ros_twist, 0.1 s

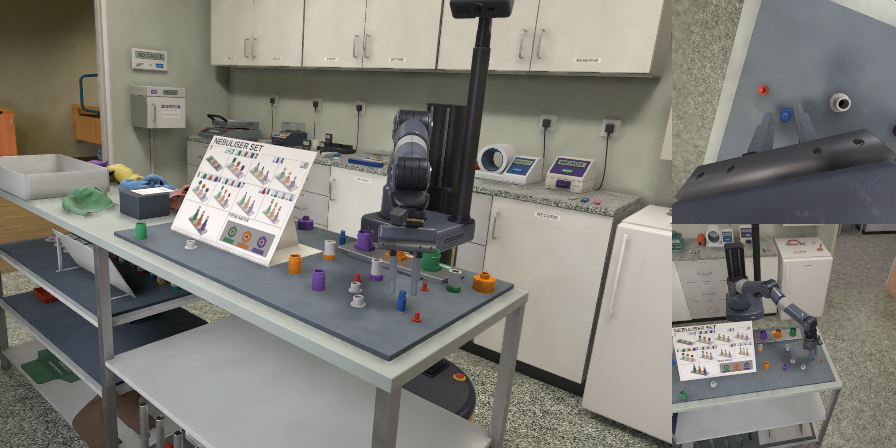R 663 417 58, 22 17 -96, 62 -79 0, 30. Base. Camera 1471 933 421, -73 -63 -25, -66 74 6

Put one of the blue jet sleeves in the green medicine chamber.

twist: {linear: {x: 0.000, y: 0.000, z: 0.000}, angular: {x: 0.00, y: 0.00, z: 0.00}}
gripper: {position: 0.007}
cmd_vel: {linear: {x: 0.000, y: 0.000}, angular: {z: 0.00}}
